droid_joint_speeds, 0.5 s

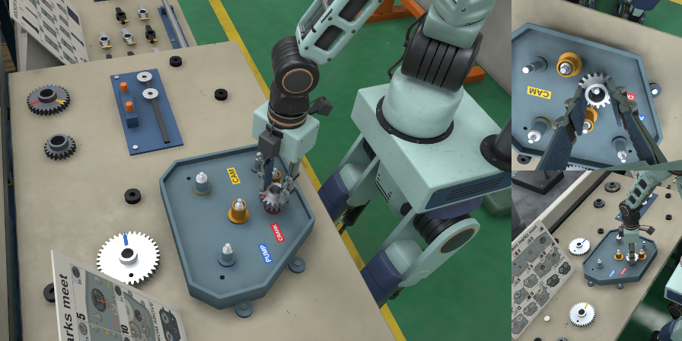R joints -42 15 -41 142 20 28 -45, 319 22 98, 0 0 -100, -50 87 0, 33. Torso joints 405. Base. Camera 605 551 828, -27 -60 -75, -94 34 7

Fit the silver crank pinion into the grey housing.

[0.17, 0.13, 0.17, 0.03, 0.21, -0.13, -0.20, 0.86, 0.000, 0.000, 0.000, 0.000]
